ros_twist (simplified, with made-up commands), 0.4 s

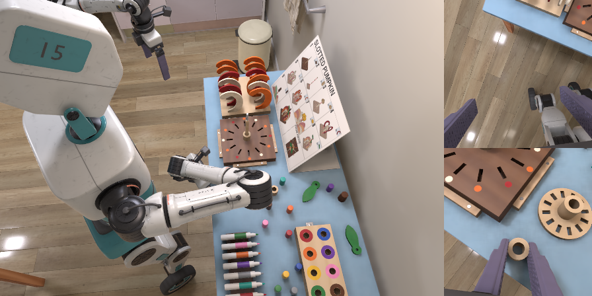R 357 -108 23, 50 -4 -87, -7 -100 0, 29. L 371 280 298, 0 0 -100, 1 -100 0, 128. Base. Camera 136 -567 1138, 24 43 -87, 82 -56 -6

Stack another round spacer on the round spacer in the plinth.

right_twist: {linear: {x: 0.000, y: 0.001, z: 0.113}, angular: {x: 0.00, y: 0.00, z: 0.00}}
right_gripper: {position: 0.000}
left_twist: {linear: {x: 0.000, y: 0.000, z: 0.000}, angular: {x: 0.00, y: 0.00, z: 0.00}}
left_gripper: {position: 0.128}
cmd_vel: {linear: {x: 0.000, y: 0.000}, angular: {z: 0.000}}
